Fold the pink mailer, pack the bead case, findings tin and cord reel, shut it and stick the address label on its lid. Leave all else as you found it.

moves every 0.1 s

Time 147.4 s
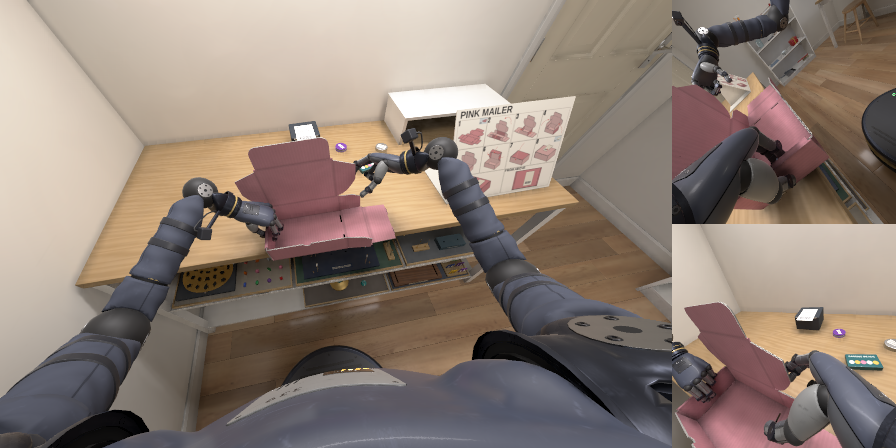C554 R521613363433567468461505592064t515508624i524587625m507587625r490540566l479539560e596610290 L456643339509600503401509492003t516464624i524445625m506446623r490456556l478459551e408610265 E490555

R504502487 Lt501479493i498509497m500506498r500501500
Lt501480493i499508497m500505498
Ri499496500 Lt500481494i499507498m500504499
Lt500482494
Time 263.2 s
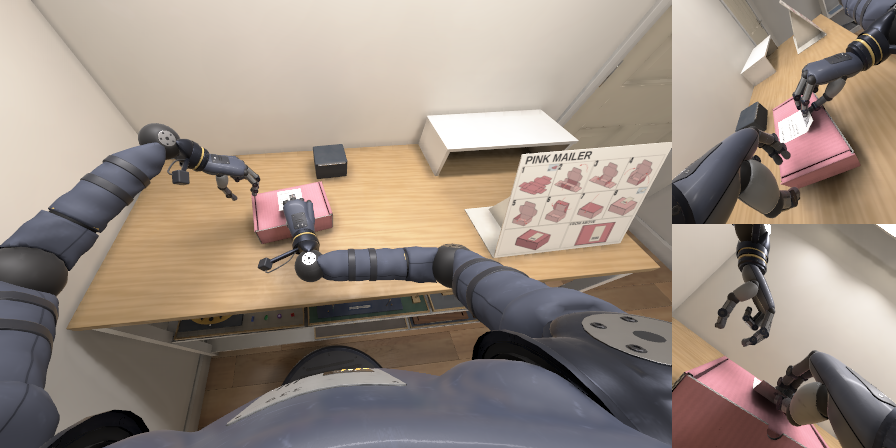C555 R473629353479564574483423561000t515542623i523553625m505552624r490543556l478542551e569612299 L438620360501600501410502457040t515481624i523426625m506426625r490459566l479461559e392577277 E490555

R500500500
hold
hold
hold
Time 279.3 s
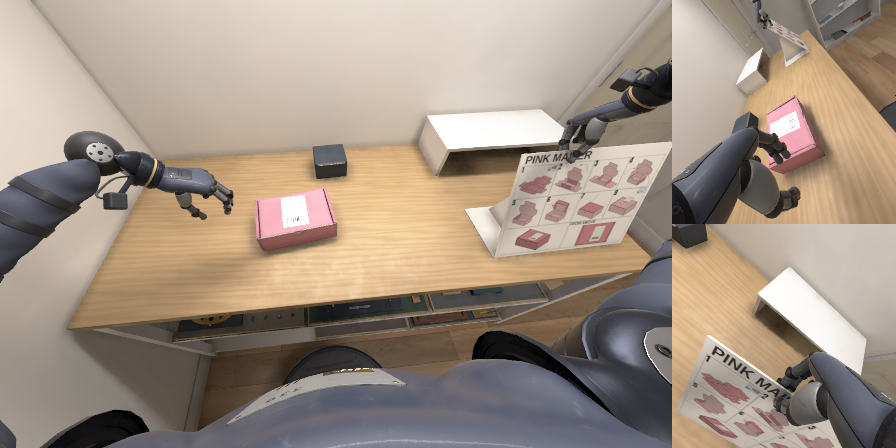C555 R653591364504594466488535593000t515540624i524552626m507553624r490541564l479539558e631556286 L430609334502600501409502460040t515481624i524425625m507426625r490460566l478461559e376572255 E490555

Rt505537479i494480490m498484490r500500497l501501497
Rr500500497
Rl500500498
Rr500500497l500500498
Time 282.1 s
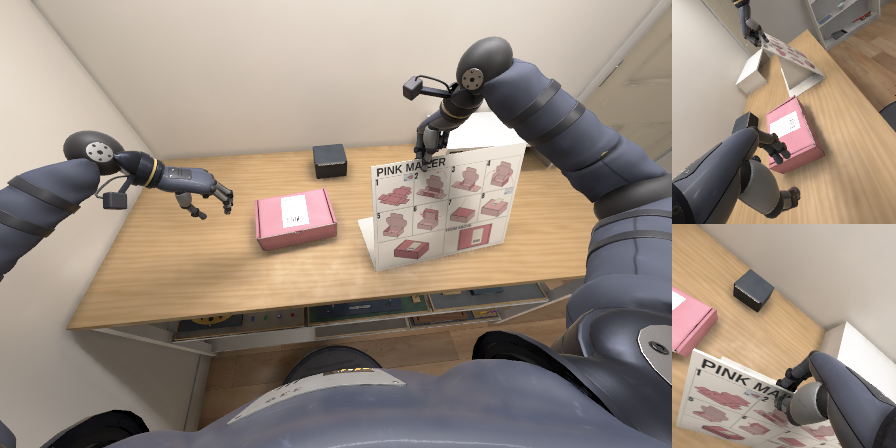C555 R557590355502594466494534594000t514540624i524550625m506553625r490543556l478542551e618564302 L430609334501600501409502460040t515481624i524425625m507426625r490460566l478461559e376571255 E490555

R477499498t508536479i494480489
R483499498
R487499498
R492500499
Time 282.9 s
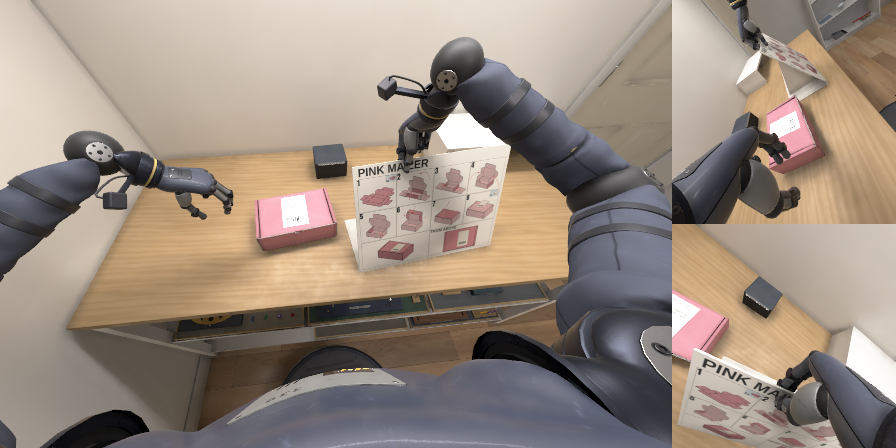C555 R548590354502594466494534594000t514541624i523551625m506553625r490543556l478542551e612565307 L430609334502600501409502460040t515481624i524425625m507426625r490460566l478461559e376571255 E490555

R501499500500507500500
R500499500500508500500
R500500500500508500500
R500500500500505500500
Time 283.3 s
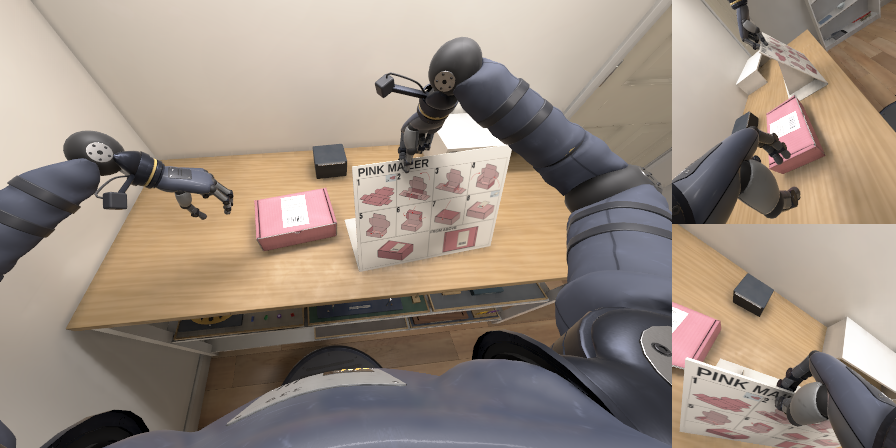C555 R548590354499594466504534594000t513541623i523550625m506554625r490543556l478542551e612565307 L430609334502600501409502460040t515481624i524425625m507426625r490460566l478461559e376571255 E490555

R500500499500502500500
hold
hold
Rt508528486i496485492m499486492
Rt503510497i499495498m500495498
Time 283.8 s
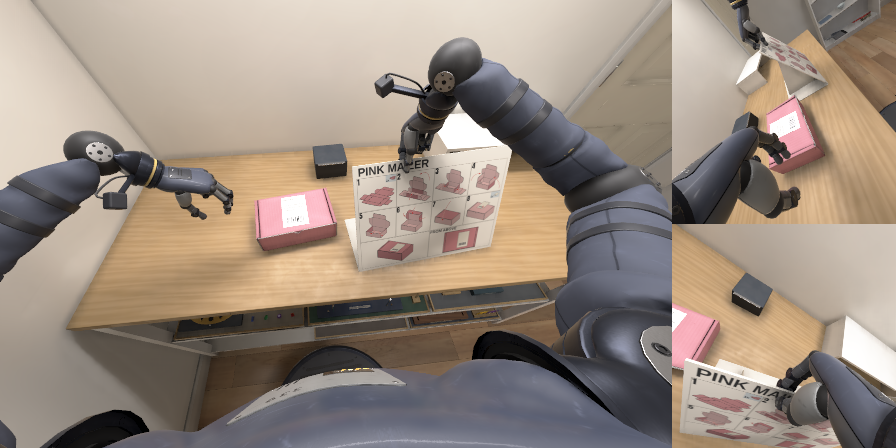C555 R548590354498594466505534594000t513541623i524550625m506554625r490543556l478542551e612565307 L430609334502600501409502460040t515481624i524425625m507426625r490460566l478461559e376571255 E490555

Rt500499500i499501500m500501500
R500499500t500498500i498503500m500502500
Rt500497500i499503500m500503500
Rt500497500i500504500m500504500
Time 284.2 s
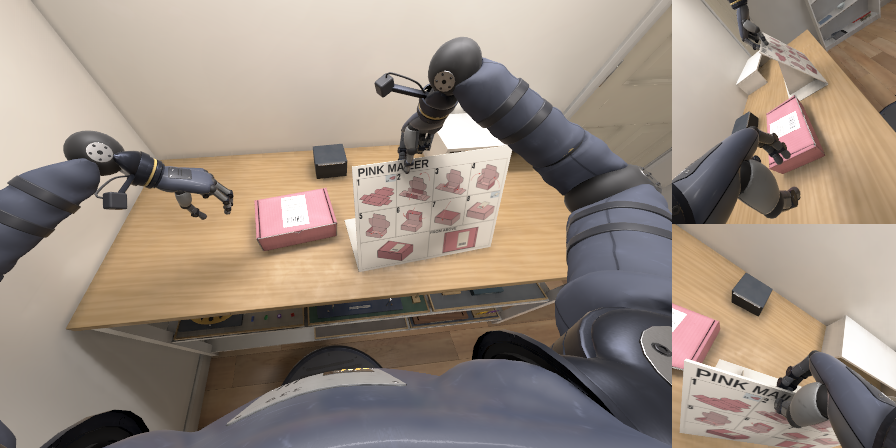C555 R548590354498594466506534594002t513538624i523553625m506557625r490543556l478542551e612565307 L430609334502600501409502460040t515481624i524425625m507426625r490460566l478461559e376571255 E490555

Rt501488500i500515500m500512500r500498504l500498504
Rt501481500i500519500m500519500l500499503
Rt501475500i500524500m500524500r500498507l501498506
Rt501481500i500520500m500517500r500500504l501499503
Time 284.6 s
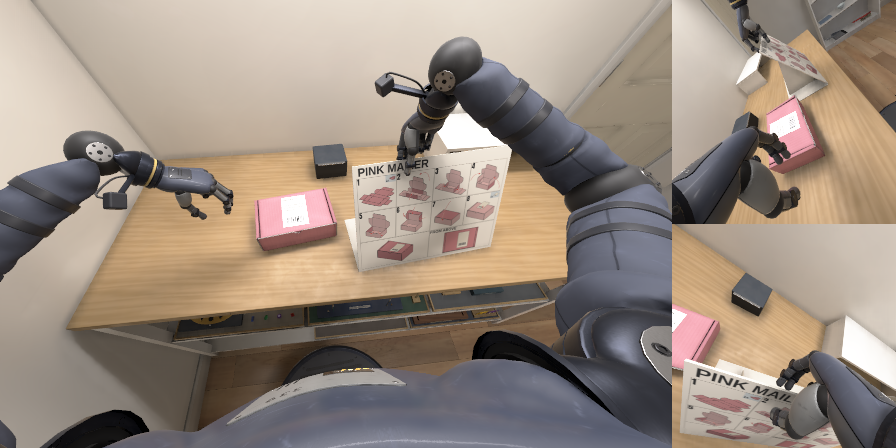C555 R548590354498594466506534594030t514524624i523568625m506571625r490541559l478540554e612565307 L430609334502600501409502460040t515481624i524425625m507426625r490460566l478461559e376571255 E490555

Rr500500503l500500502
Rr500500502l500500502
Rr500500502
Rr500500502
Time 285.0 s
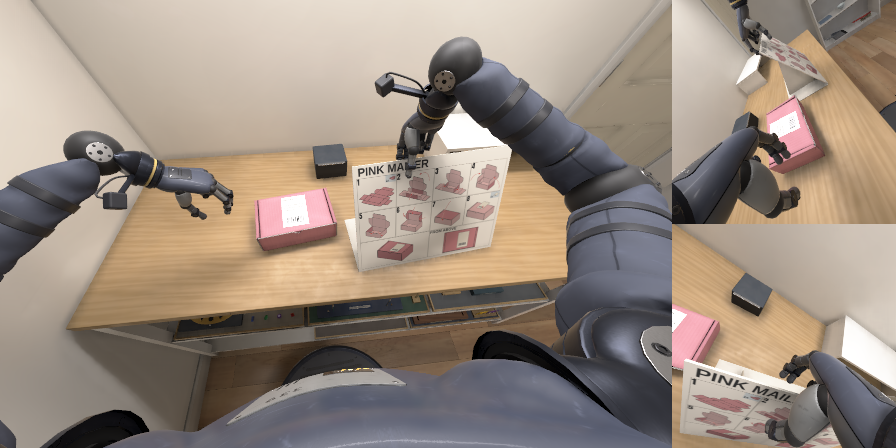C555 R548590354498594466506534594060t515509624i523584625m506584625r490541564l478539558e612565307 L430609334502600501409502460040t515481624i524425625m507426625r490460566l478461559e376571255 E490555

Rr500500502l500500502
hold
Rr500499501
hold
R500497501
R501484506e498488504
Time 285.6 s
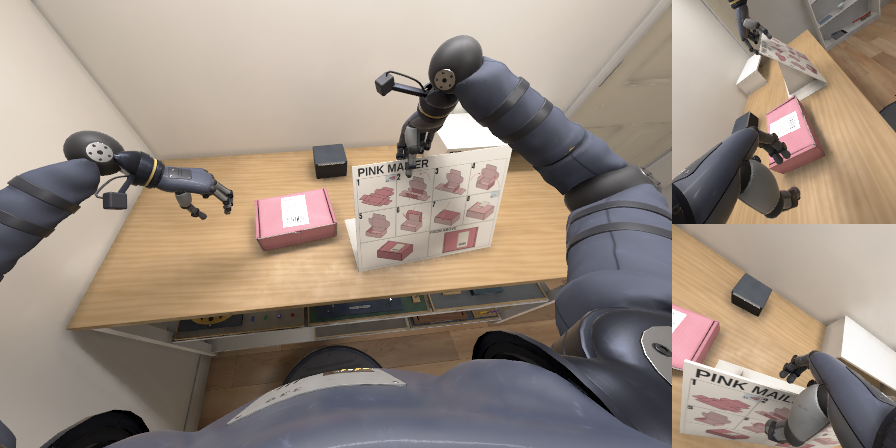C555 R548589355498594466506535594060t515509624i523584625m506584625r490540566l478540559e611564307 L430609334502600501409502460040t515481624i524425625m507426625r490460566l478461559e376571255 E490555

R501468510e498475506
R504460507502499500500e503466502
R509461499504497500500e508472496
R516465487507494500500e515483488
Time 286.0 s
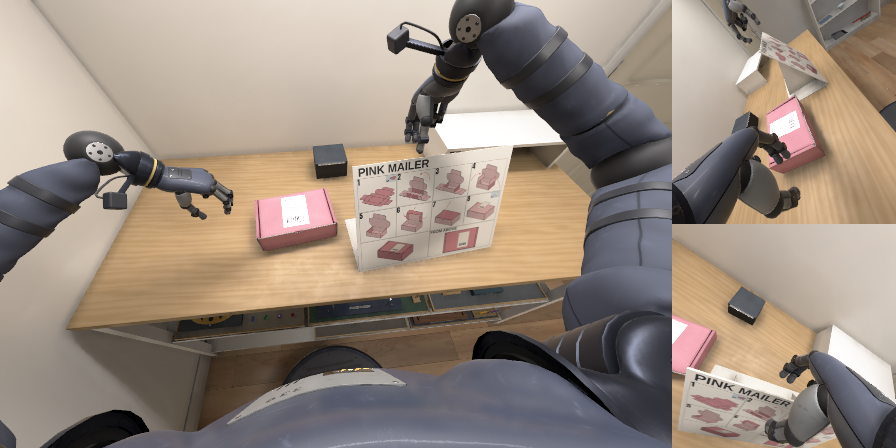C555 R551573356499595470503530595060t515509624i523584625m506584625r490540566l478540559e613553308 L430609334502600501409502460040t515481624i524425625m507426625r490460566l478461559e376571255 E490555

R520470478509492500500e523490480
R522472474509491500500
R520475475508491501500
R512485485505495500500
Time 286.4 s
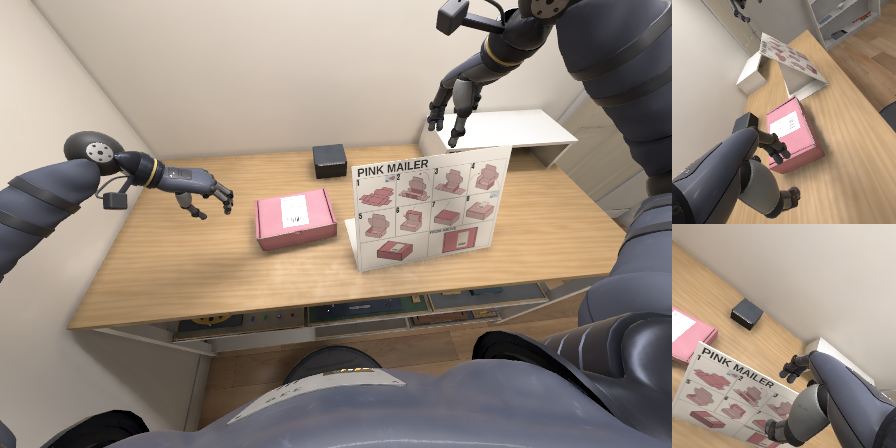C555 R559562347501598483490517598060t515509624i523584625m506584625r490540566l478540559e622549299 L430609334502600501409502460040t515481624i524425625m507426625r490460566l478461559e376572255 E490555

R504495495
hold
hold
hold
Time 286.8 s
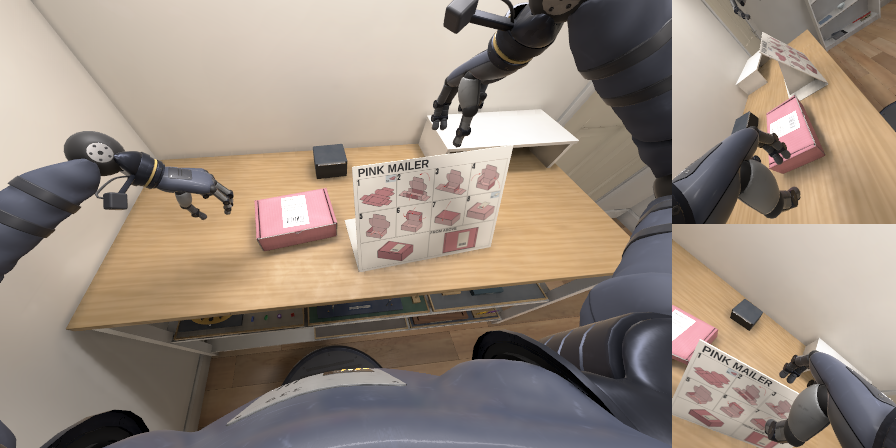C555 R560562346502598483490517598060t515509624i523584625m506584625r490540566l478540559e624549297 L430609334502600501409502460040t515481624i524425625m507426625r490460566l478461559e376572255 E490555

hold
R500499499
hold
hold
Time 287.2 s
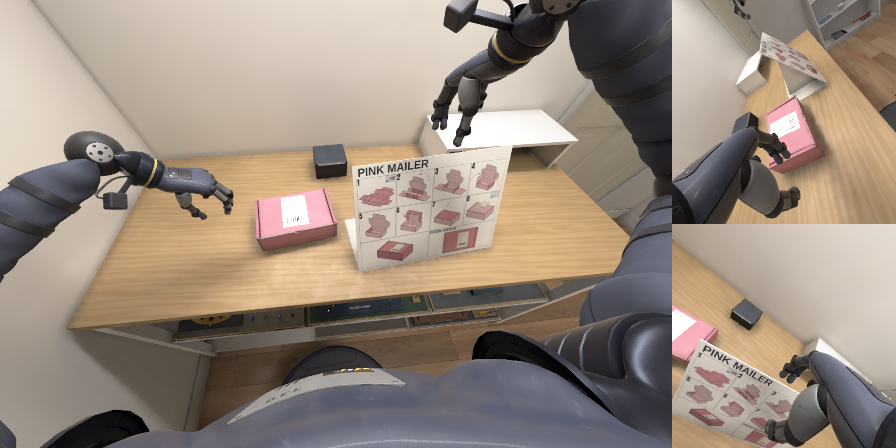C555 R560562346502598483490518598060t515509624i523584625m506584625r490540566l478540559e623549297 L430609334502600501409502460040t515481624i524425625m507426625r490460566l478461559e376572255 E490555

hold
hold
hold
hold
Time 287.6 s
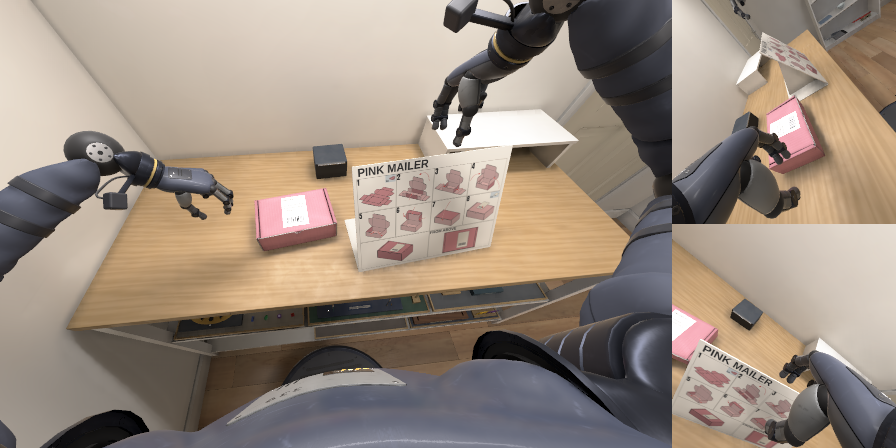C555 R560562346502598483490518598060t515509624i523584625m506584625r490540566l478540559e623549297 L430609334502600501409502460040t515481624i524425625m507426625r490460566l478461559e376572255 E490555

hold
hold
hold
hold
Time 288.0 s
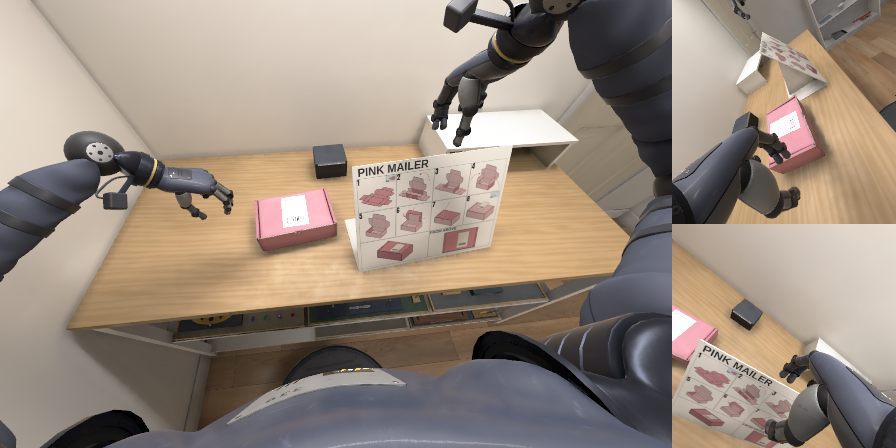C555 R560562346502598483490518598060t515509624i523584625m506584625r490540566l478540559e623549297 L430609334502600501409502460040t515481624i524425625m507426625r490460566l478461559e376572255 E490555

done
